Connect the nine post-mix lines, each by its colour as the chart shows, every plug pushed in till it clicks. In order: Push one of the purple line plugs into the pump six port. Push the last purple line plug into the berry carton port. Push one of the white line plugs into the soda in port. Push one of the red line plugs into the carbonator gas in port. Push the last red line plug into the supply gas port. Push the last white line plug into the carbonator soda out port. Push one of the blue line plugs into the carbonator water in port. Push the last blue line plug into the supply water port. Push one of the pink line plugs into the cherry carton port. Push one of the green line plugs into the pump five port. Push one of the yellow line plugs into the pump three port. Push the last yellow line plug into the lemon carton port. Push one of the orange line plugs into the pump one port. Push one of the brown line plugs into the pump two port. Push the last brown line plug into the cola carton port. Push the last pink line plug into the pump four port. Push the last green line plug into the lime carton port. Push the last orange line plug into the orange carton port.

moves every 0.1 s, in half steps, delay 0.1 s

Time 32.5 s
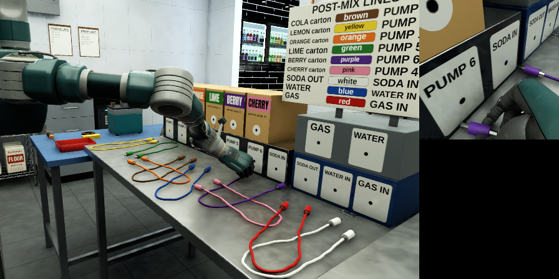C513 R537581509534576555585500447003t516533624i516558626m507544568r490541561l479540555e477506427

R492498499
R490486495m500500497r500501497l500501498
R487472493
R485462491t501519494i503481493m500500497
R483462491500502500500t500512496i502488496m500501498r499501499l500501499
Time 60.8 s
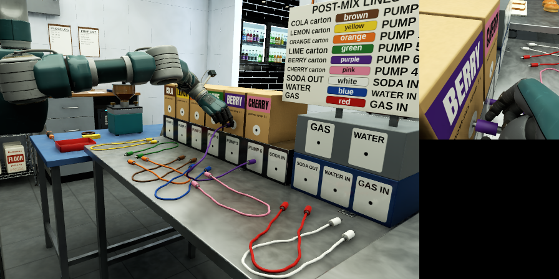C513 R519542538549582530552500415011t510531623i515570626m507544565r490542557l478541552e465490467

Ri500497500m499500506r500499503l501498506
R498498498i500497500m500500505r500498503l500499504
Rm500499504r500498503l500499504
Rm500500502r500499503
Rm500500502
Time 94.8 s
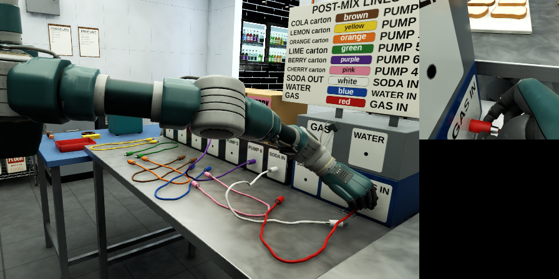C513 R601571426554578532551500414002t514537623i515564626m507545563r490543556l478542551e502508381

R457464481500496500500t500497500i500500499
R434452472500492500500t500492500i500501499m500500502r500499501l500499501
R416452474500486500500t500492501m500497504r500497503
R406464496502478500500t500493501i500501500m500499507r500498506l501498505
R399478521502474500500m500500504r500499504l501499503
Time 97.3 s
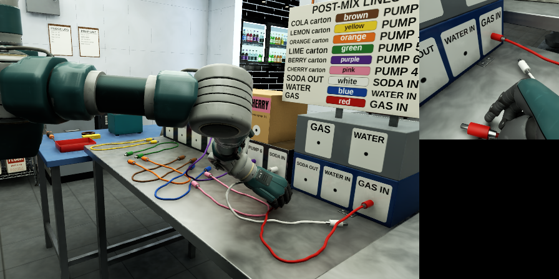C513 R552580449536577553583500444013t514527624i515568626m506543574r490540566l479539559e503505367

R498508500
Rt500499501
hold
Rt500501501i500497500
Rt499505500i500495500
Rt499506500i500494500
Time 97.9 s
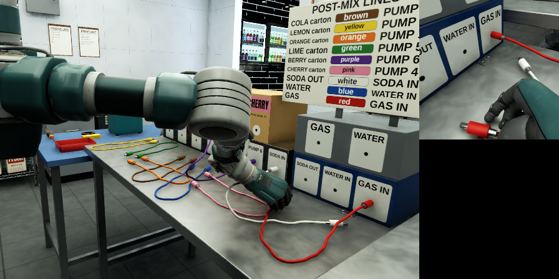C513 R553581449536576554583500444013t516527625i515567626m506543574r490540566l479539559e503506367

Rt499507500i500494500
Rt499506500i501493500
Rt499506499i501493499
Rt499506498
Rt500515494i502485494m500500498r500500498l500500498
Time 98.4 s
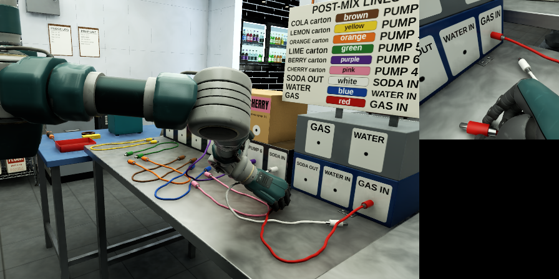C513 R553581449537576554583500444005t517533625i516561627m506543574r490540566l479539559e503506368

Rt501524490i504477490m500500497r500500497
Rt501527489i504474488l501500497
Rm500500497r500500497
Rm500500497r500500497l501501498
Rm500500497l501501498
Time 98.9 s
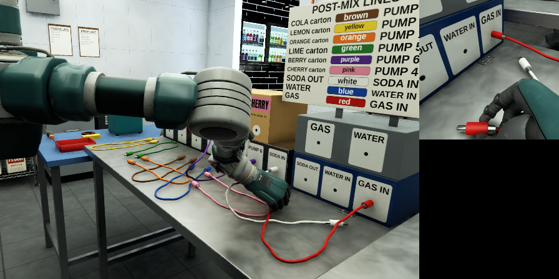C513 R553581449536576554583500444002t517535624i519560626m506543571r490540563l479540557e503506368

Rm500500497r500500497l500500498
Rm500500497l500500498
R496502500
R496492500m500500497r500501498l500501498
R496476500e502478498
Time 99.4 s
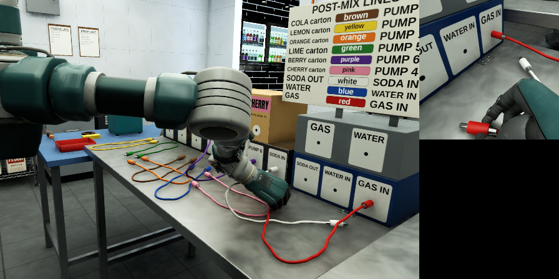C513 R553581449536576554583500444002t517534624i517560626m506544566r490540559l479540553e503506368

R498452500t502523491i503478490m500501497r500501498l500501498
R500432500498502500500t501515495i501485495
R506416502498510500500t502512496i500488496r499501499
R514408503498516500500
R520402505496522502500t503514496i501486495r499502499
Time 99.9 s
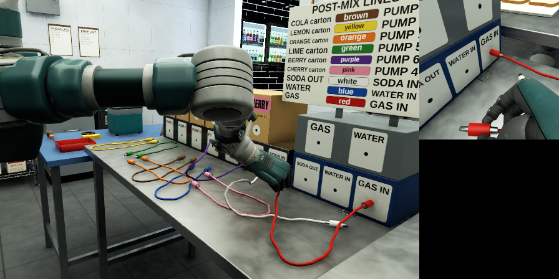C513 R554566449538577551580500440003t514534624i516560626m507545563r490541557l478541551e503498366

R524400504496526502500t502513497i501487496
R524400506496526502500t502514496i502486495
R529408508496526502500t502513496i502487496
R541430517496524502500
R550460529498520500500
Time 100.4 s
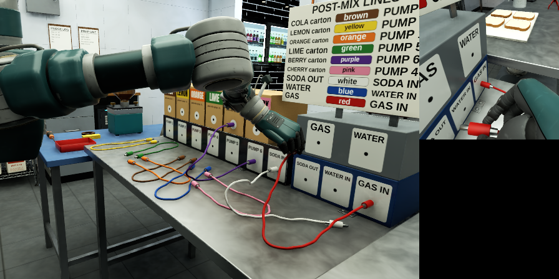C513 R561541450546579540565500424004t514534625i515560626m507545563r490543556l478541551e501487372

R546488531498514500500t501513496
R536502526500508500500t501514495i502486495
R519502513t502517495i503483494
Rt501513496i502487496
hold
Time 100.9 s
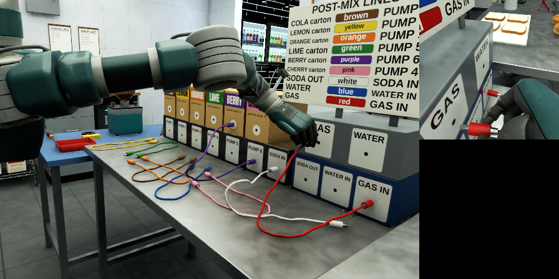C513 R571539456549580535558501418003t513534624i516560626m507545563r490543556l478541551e500488385

hold
hold
R496500502
hold
hold
hold
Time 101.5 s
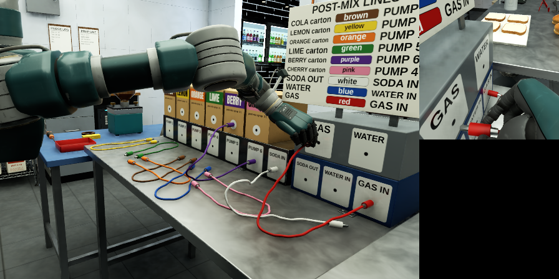C513 R571539455549580535558500419003t513534624i515561626m507545563r490543556l478541551e500488385

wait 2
R500500502500510498500
R502500506502518496500
R501502508504518494500
R498500506504516494500
hold
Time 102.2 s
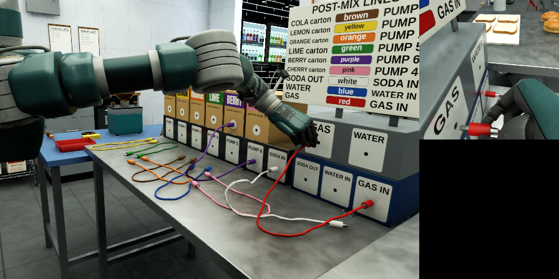C513 R572540456555578531549500413003t513534624i515561626m507545563r490543556l478541551e500489389

R496498502500504500500
R498498500
hold
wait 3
R496498502
R498498504
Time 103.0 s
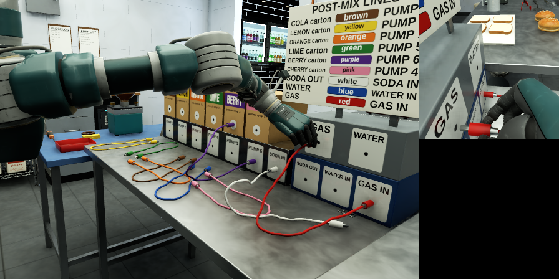C513 R572540456556577530546500411003t513534624i515561626m507545563r490543556l478541551e499490391

R500498506
R502498506
R504498506
R504498506
R504498506
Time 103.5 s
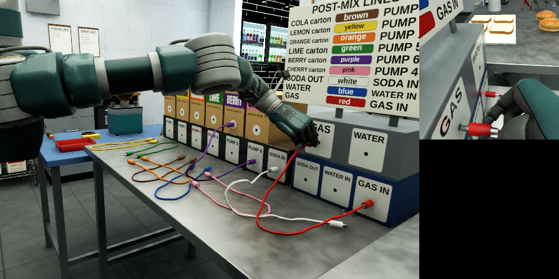C513 R574540458556577530546500411003t513534624i515561626m507545563r490543556l478541551e499490393

R504498504t500512496
R500498504
Rt502513496i503485495
Rt502516495i503482494
Rt503518494i504480492
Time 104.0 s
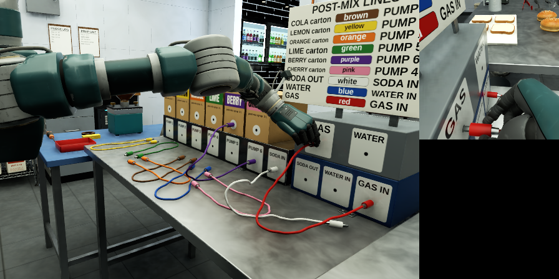C513 R575540458556577529546500411003t511535624i515561626m507545563r490543556l478541551e498491395

Rt504524490i505474488
R500498506t506536482i507463479m500500501
R503498510t508541477i508459475
R501498512500502498500i509459474
R501498514500506500500m500501500
